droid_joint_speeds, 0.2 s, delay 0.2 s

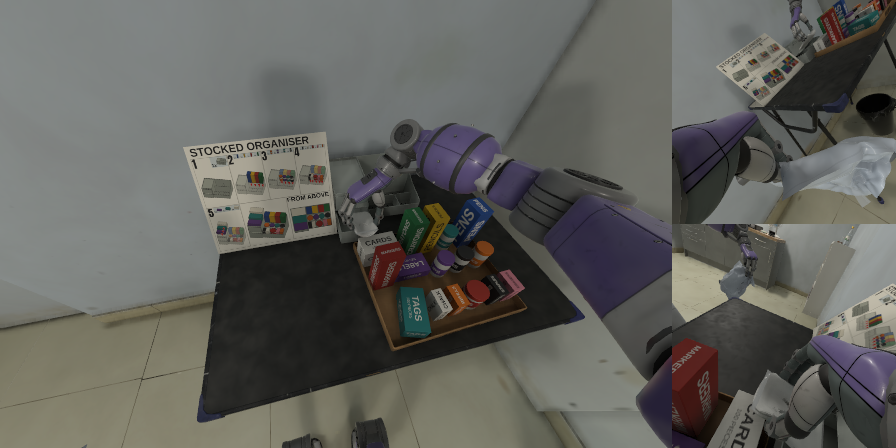R joints 90 36 -72 64 110 -81 -65, 516 -154 875, -24 0 -97, 0 100 0, 53, tips 15 13 124, 21 80 125, 4 82 126, -12 75 122. L joints -34 20 54 108 104 -67 -84, 149 433 804, 18 -10 -98, -85 49 -21, 0, tips 12 -43 125, 25 -47 125, 6 -53 127, -10 -43 56. Torso joints 440. Base. Head -11 50. Camera 159 -14 1319, 63 -12 -77, -18 -98 0

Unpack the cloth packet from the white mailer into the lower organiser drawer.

[0.01, -0.22, -0.17, -0.47, 0.11, 0.04, -0.30, 0.61, 0.000, -0.009, 0.000, 0.000, 0.000, 0.000, 0.000, 0.005, 0.000, 0.000, 0.000, 0.000, 0.00, 0.00, 0.00, 0.00, 0.00, 0.00, 0.00, 1.00, 0.000, 0.000, 0.000, 0.000, 0.000, 0.000, 0.000, 0.000, 0.000, 0.000, 0.000, 0.000, 0.000, 0.000, 0.000, 0.00, 0.00, 0.00]
